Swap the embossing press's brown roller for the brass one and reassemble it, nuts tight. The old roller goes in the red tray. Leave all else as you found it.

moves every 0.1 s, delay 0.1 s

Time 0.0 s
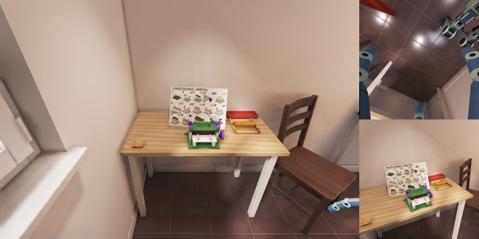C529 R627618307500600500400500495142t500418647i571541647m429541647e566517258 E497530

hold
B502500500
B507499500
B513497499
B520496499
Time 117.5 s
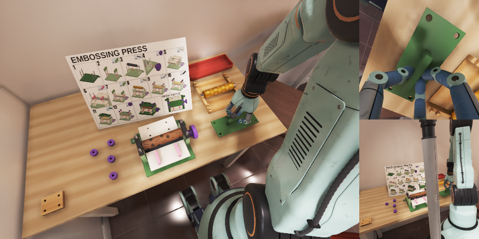C559 R560645339502600497464503593012t500482647i510508644m491508644e547510290 E478560

R502513500t500506497i498497498m502497498
R500506500t500502499i499499499m501499499
R500502500t500499500i501501500m499501500
Rt500497500i503501500m497501500
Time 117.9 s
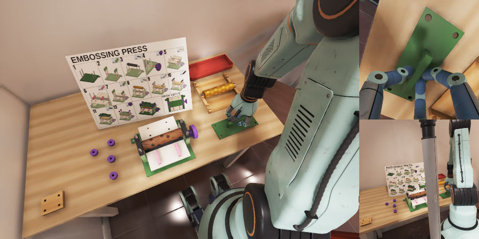C559 R561650339502600498464503593013t500481647i510508644m491508644e548513296 E478560

Rt500495500i505502500m495502500
Rt500488500i514506502m485506502
Rt500492500
hold
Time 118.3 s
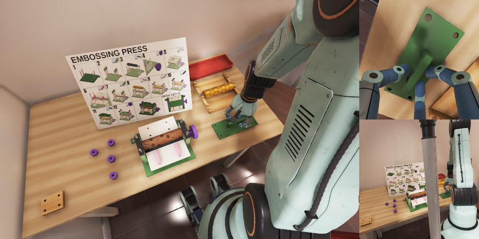C559 R561650339502600498464503593032t500472647i518512645m482512645e548513296 E478560

Ri504502501
hold
Ri502500501
Rm499500500
Ri501500500
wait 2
R500490500
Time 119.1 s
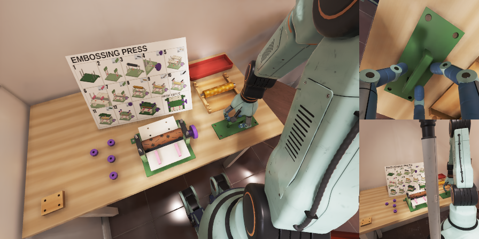C559 R561650339502600498464503593043t500470647i526515647m475515646e548513296 E478560

R499481500500498500500t500494500i505503500m494503500
R492477497500486500500t500482500i516509500m484509500
R483477495499473501500t500472500i525514500m475514500
R472477491499467501500t500476500i522513500m478512500
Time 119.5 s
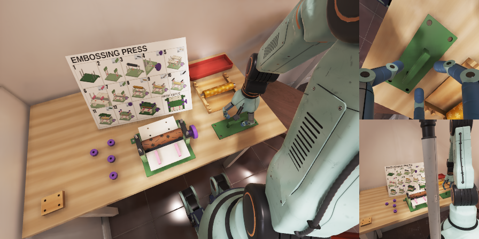C559 R559642338502600498450503587065t500458647i535520647m465520647e547510289 E478560

R463476488500465501500
R456476485500465501500
R454476485499466501500
R454475485499465502500
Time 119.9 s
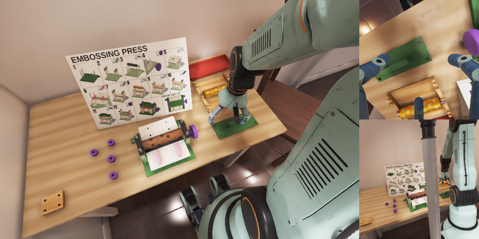C559 R542631333503600499413503550105t500440647i552530647m448530647e544505276 E478560

R454477486499466502500
R452481485500466502500
R453488485500465502500
R462500488499466501500
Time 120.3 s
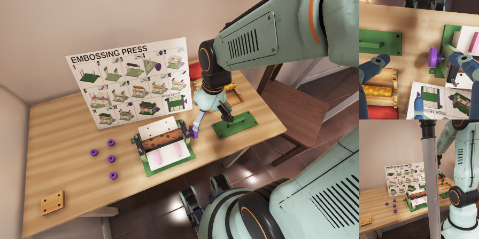C559 R521622327502600500400502499106t500439647i553531647m447530646e545503265 E478560

R471510491499469501500
R484509495500480502500
R495504498
hold
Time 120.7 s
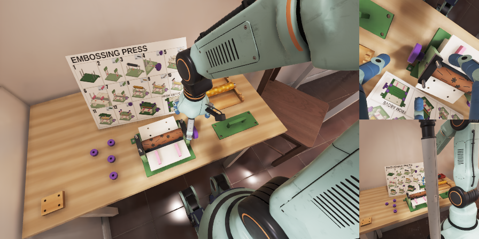C559 R511624324501600501407501463106t500439647i553531647m447530646e544503267 E478560

hold
R500509501499501500500
R500518500
R500521500
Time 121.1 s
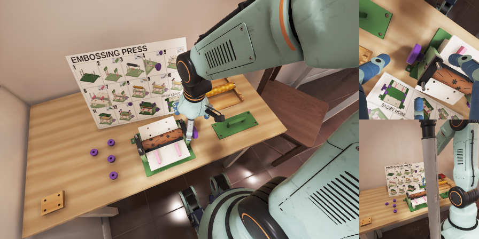C559 R511627324500600500407500464106t500439647i553531647m447530646e543504269 E478560

R500519500t500507500i495497500m506497500
R501515500t500513500i490494500m511494500
R501511500i490494500m511494500
R500506500i491495500m505498500
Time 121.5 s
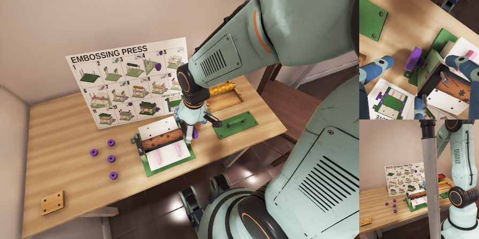C559 R511635324500600499407500464089t500449647i546527647m454526646e540505275 E478560

R500502500t500503500i501500500m500501500
Rt500503500i501501500m500501500
Rt500498500i492496500m509496500
R499500500t500501500i487493499m514493499
Rt500501499i487493498
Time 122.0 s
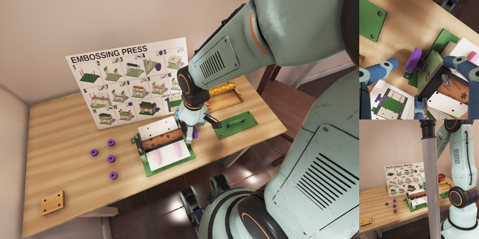C559 R511636324500600500407500464084t500453647i545525647m456525647e539506276 E478560

R499500500
R499500500
Ri488496499
hold
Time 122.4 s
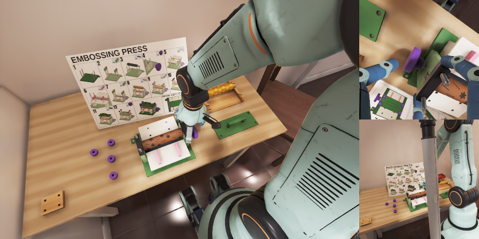C559 R511636324500600500407500464079t500454646i544522646m457522647e539506276 E478560

R500498500
R500495500
R500491500
R500488500
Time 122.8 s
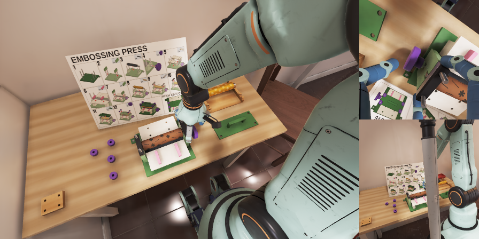C559 R511634323500600500407500464079t500454646i544522647m457521647e540505275 E478560

R500485500
R500482500
R500481500
R500481500
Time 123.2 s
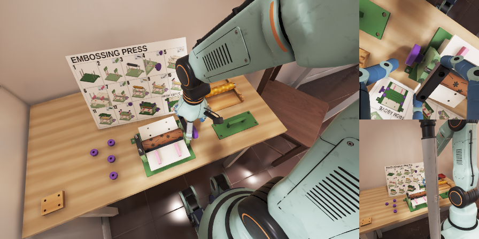C559 R511627324500600500407500464079t500454646i544521647m457521647e542504270 E478560

R500488500
hold
hold
hold
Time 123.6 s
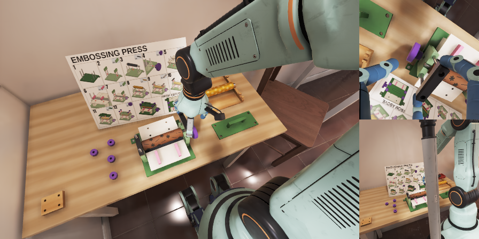C559 R511623324500600500407500464079t500454646i544521647m457521647e544503267 E478560

hold
R514495504500500501500
R529492509
R538496512
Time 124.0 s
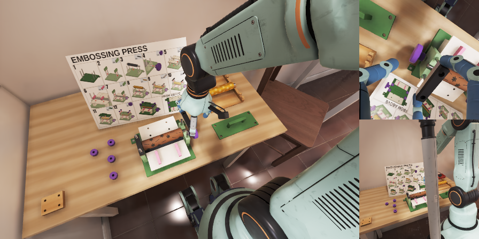C559 R515622325499600500407499464079t500454646i544521647m457521647e545503266 E478560

R541504513
R542510514500500500500
R542513514
R542514514
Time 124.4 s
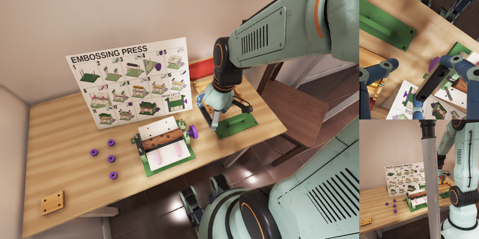C559 R532624330498600499407498464079t500454646i544521647m457521647e545503266 E478560

R542514514
R542514514500500499500
R542514514500501500500
R542514513
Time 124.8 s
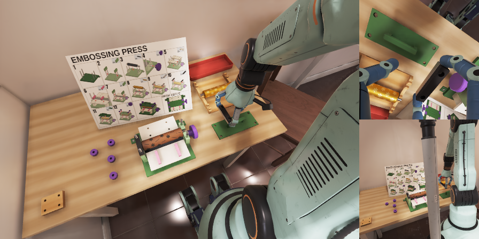C559 R551630336498600499407497464079t500454646i544520647m457521647e544505275 E478560

R542514514
R541514514
R542514514500500499500
R540515513
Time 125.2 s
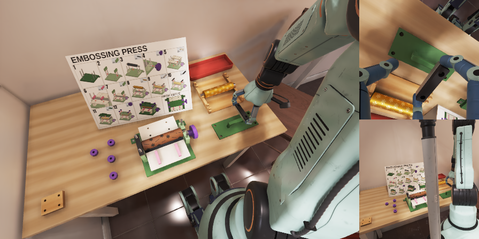C559 R569636342497600499407497464079t500454646i544520647m457521647e549509286 E478560

R536517511500500500500
R526522508
R516526506
R507527503
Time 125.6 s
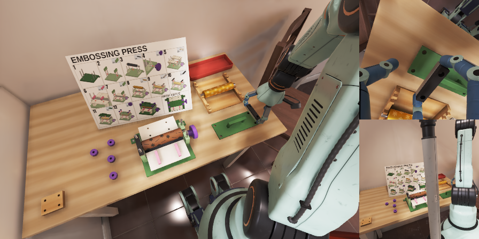C559 R583645346496600498407496464079t500454646i544520647m457521647e557514297 E478560

R502525500
R500519500
R500512500
R500505500
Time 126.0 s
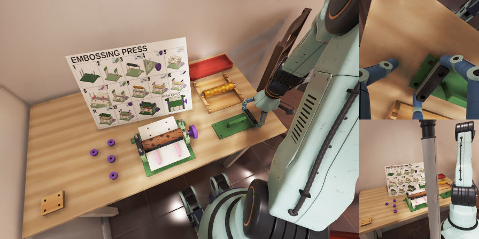C559 R584655346497600498407496464079t500454646i544520647m457521647e560519305 E478560

R500501500
Rt500499500i491499499m509499499
Rt500495501i498502500m503502500
R501500501t500494501i501505500m498505500
R502500501t500494500i502506500m497506500
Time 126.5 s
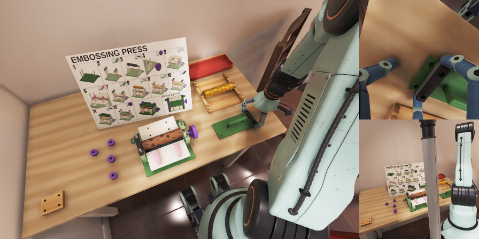C559 R584656346497600499407497464082t500451647i545522647m456522647e561520306 E478560

Rt500494500i504507500m495506500
R502500500t500494500i505506500m495505500
Rt500492500i507504500m493504500
Ri505502500m495502500
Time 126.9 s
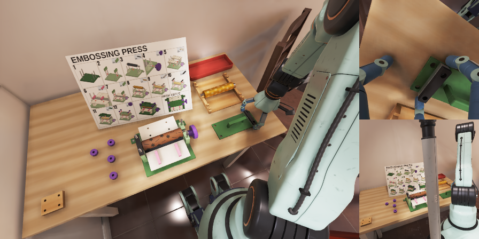C559 R585656347497600499407497464098t500444647i549529647m451529647e561520306 E478560

hold
Ri501500500m499500500
hold
R500499501
R500498501
R500497500
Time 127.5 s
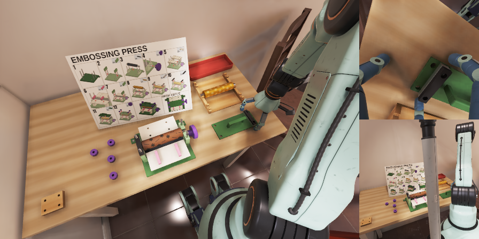C559 R585656347497600499407497464106t500439647i553530647m447530647e561520306 E478560

R500494499
R500490500
R500486500
R500485500
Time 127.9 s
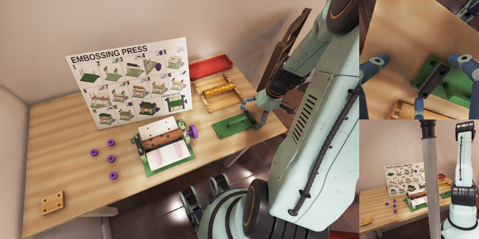C559 R585653347497600499407497464106t500439647i553530647m447530647e560519304 E478560

R500490500
hold
hold
hold
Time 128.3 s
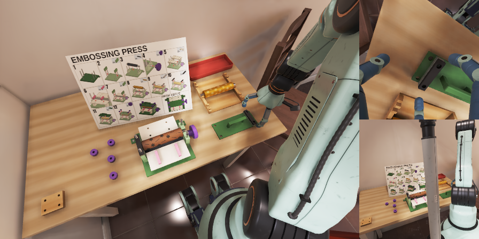C559 R585649347497600499407497465106t500439647i553530647m447530647e559517302 E478560

R491483497
R480467493500502500500
R466468487499516500500
R455478483499530500500
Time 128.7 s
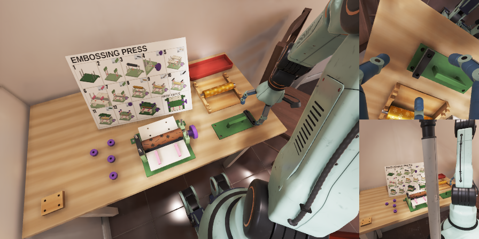C559 R579640345497600499405497469106t500439647i553530647m447530647e555513296 E478560

R450483482499536500500
R449483481499538500500
R448483481498538500500
R449483482498537500500
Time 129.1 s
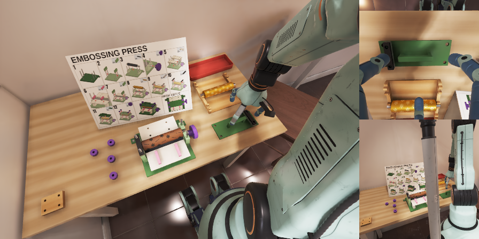C559 R557632337498600500403498522106t500439647i553530647m447530647e546506280 E478560

R450483482499538500500
R449483481499538501500
R448484482499538501500
R448487482499537501500
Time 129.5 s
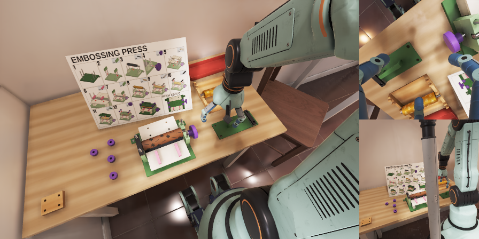C559 R535624330499600500430499571106t500439647i553530647m447530647e544503266 E478560

R447491481499538501500
R448495481499538501500
R446498481499538501500
R445500481499537501500
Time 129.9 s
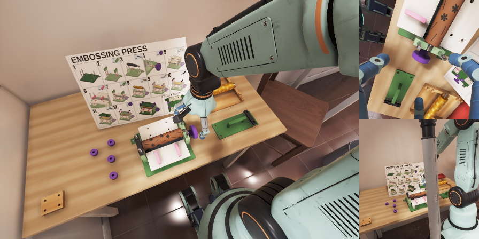C559 R512621322500600501480499598106t500439647i553530647m447530647e547503263 E478560

R446500481499537501500
R446500481499538501500
R445501481499538501500
R445501481500538501500
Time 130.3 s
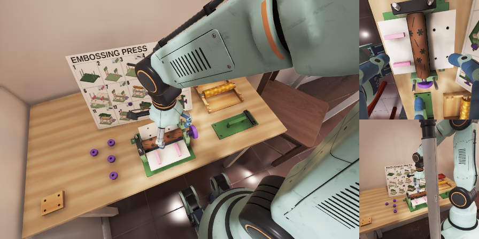C559 R489620314500600500535499594106t500439647i553530647m447530647e543504269 E478560

R445501481500538501500
R448501482499538501500
R457507485499537501500
R469513489500534500500
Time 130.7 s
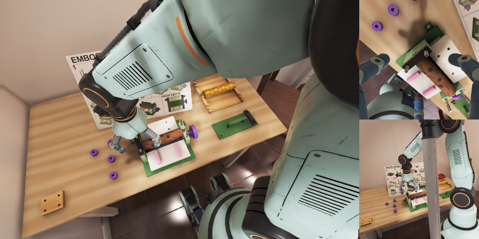C559 R466621306501600501580499559106t500439647i553530647m447530647e531507275 E478560

R483510494500522500500
hold
R500501500
hold
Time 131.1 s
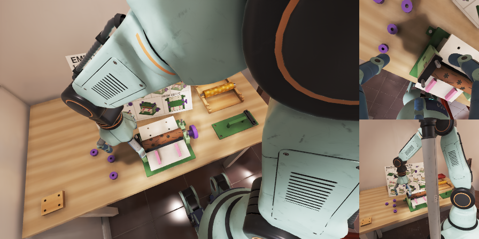C559 R460624304501600500593499536106t500439647i553530647m447530647e524509277 E478560

hold
hold
R500509500500500501500
R500519500
R500521500499500501500
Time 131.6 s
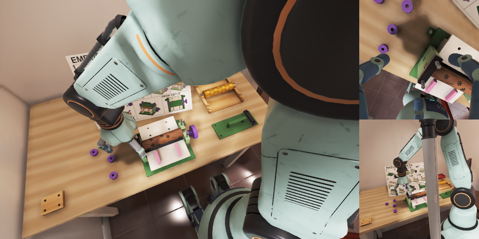C559 R459626304500600500593499536106t500439647i553530647m447530647e523510278 E478560

R499518501t500507500i495498500m504498500
R500515500t500513500i490495500m510495500
R500512500i490494500m510495500
R500507500i491494500m510494500
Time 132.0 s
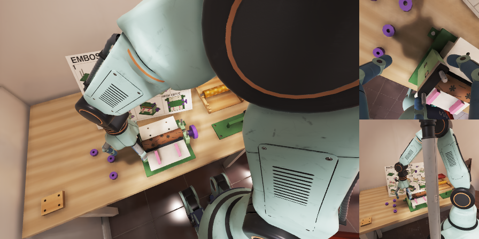C559 R459634304500600499593501536096t500446647i549528647m451528647e519512280 E478560

Rt500503500i501500500m500500499
Rt500503500m499501500
Rt500497500i493497499m507497499
Rt500500499i487493499m512493499
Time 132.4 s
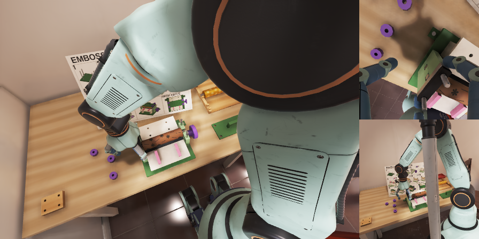C559 R459636304500600500593501536084t500453647i545525647m455526647e518512280 E478560

R501500500t500501500i487493499m513493499
Rt500503500
R501499500
hold
hold
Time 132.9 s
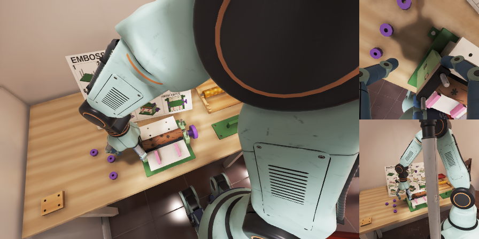C559 R460636304499600500593501537080t500454646i544522647m457522647e518512280 E478560

R500498501
R500495501
R500491500
R500488499
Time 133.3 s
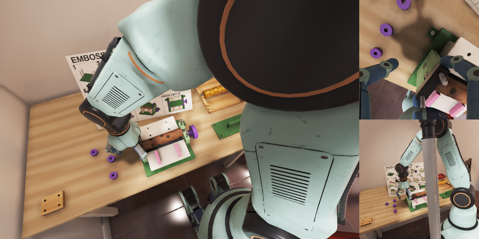C559 R460635304499600499593501536080t500454646i544521647m456522647e519512280 E478560

R500485500
R500482500
R500481500
R500481499
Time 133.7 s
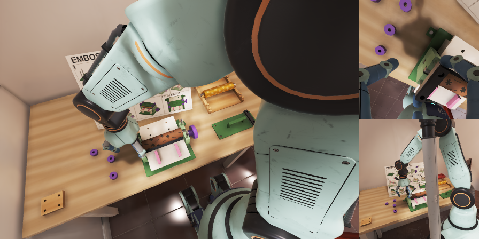C559 R460628304499600500593501536079t500454646i544521647m456521647e523510278 E478560

R500488499
hold
hold
hold
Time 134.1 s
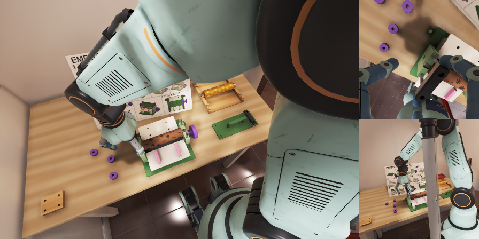C559 R460623304499600500593501536079t500454646i544521647m456521647e526509277 E478560

hold
R514495505
R529491510
R540493513501500499500
R544498514
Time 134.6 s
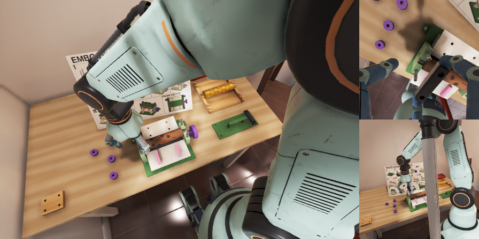C559 R466621306499600499593501536079t500454646i544520647m456521647e531507275 E478560

R544500515
R544500515
R545500515
R545500515
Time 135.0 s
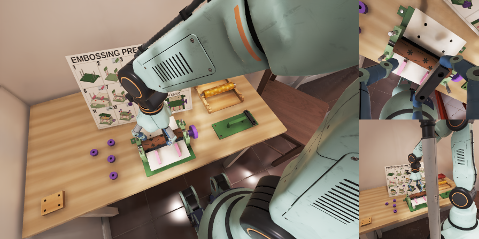C559 R486621312500600500593500537079t500454646i544520647m456521647e541504270 E478560

R544500514501500498500
R545500515
R545500515
R545501515
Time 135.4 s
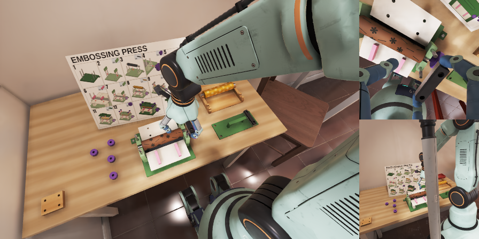C559 R506621318500600501593500537079t500454646i544520647m456521647e546503264 E478560

R543507515501500498500
R539514513
R536522512
R533529511
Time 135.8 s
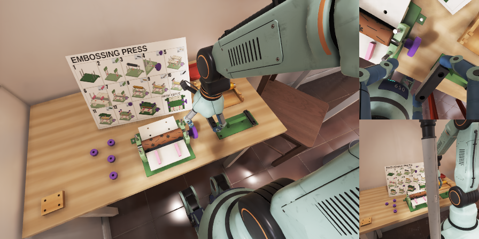C559 R524624324501600501593499536079t500454646i544520647m456521647e546503263 E478560

R530535510501500498500
R526537509
R517537506
R509536504
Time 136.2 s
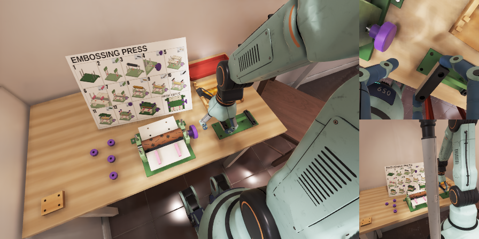C559 R537638328502600501593498536079t500454646i544520647m456521647e543505276 E478560

R504533501
R501528500501500499500
R500520500
R500512500
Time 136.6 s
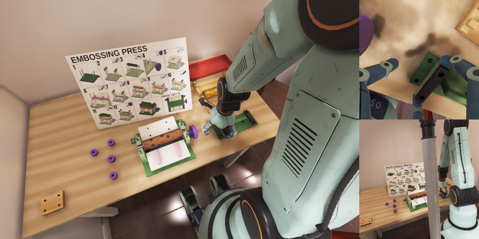C559 R540653329503600501593497536079t500454646i544520647m456521647e541511291 E478560

R500506500
hold
Rt500499500i491499499m509499499
Rt500495500i498502500m502502500
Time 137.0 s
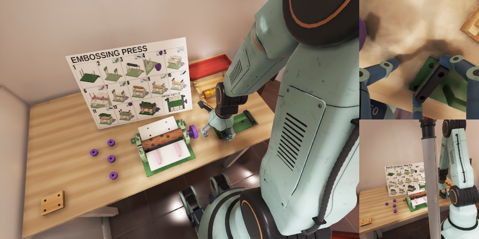C559 R540656329503600502593497536079t500454646i544520647m456521647e540513294 E478560

R499501499t500493500i502505500m499505500
R498501499t500493500i502506500m498505500
Rt500491501i504507500m496506500
R499501499t500491501i504506500m495506500
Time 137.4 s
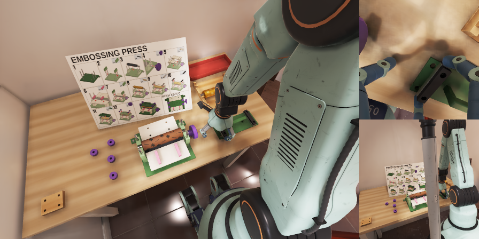C559 R539656329503600502593497537088t500449646i546526647m454525647e540513294 E478560

R499501499t500485500i507504500m493505500
Rt500486500
Rt500489499m497501500
R500500500t500495499i501500500
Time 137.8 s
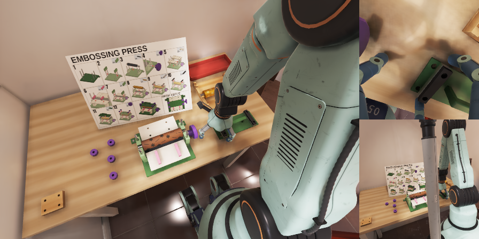C559 R539656329503600502593497537108t500435647i552530647m448531647e540513294 E478560

R500499500t500499499
R500497500t500502500
R500494500t500506501
R500490500t500506501
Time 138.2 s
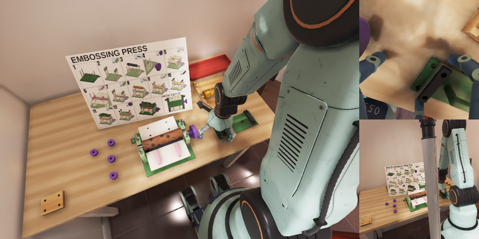C559 R539655329503600502593497536110t500433646i553530647m447531647e540512293 E478560

R500486500
R500485500
R500490500t500501500
hold
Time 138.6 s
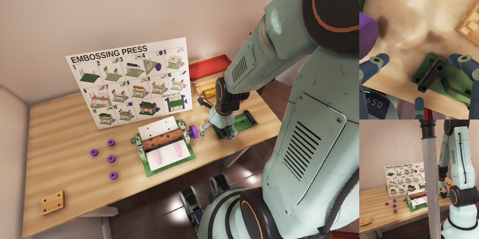C559 R539649329503600502593496536106t500438647i553530647m447531647e541510288 E478560

hold
hold
R497477500
R493455499500498500500t500506500i496498500m505497500
